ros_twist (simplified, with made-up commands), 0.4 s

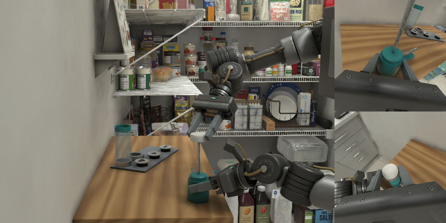R 532 27 181, 50 58 -64, 76 -65 0, 45. L 532 32 42, 75 -54 -37, -58 -81 0, 58. Camera 671 1042 415, -5 -98 -17, -100 5 0

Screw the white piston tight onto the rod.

right_twist: {linear: {x: 0.001, y: 0.002, z: 0.000}, angular: {x: -0.08, y: 0.07, z: 0.00}}
right_gripper: {position: 0.060}
left_twist: {linear: {x: 0.000, y: 0.000, z: 0.000}, angular: {x: 0.00, y: 0.00, z: 0.00}}
left_gripper: {position: 0.048}
